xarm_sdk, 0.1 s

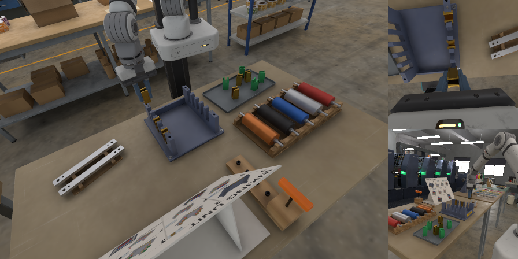R 593 -278 153, -1 0 -100, 19 -98 0, 22. Base. Camera 1176 -272 552, -66 17 -73, 35 93 -9
arm.set_servo_cartesian([593.0, -278.2, 152.7, -180.0, 0.4, 10.8])
arm.set_gripper_position(172)
base.move(0.0, 0.0, 0.0)

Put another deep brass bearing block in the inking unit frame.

arm.set_servo_cartesian([593.2, -278.2, 144.5, -180.0, 0.4, 10.8])
arm.set_gripper_position(2)
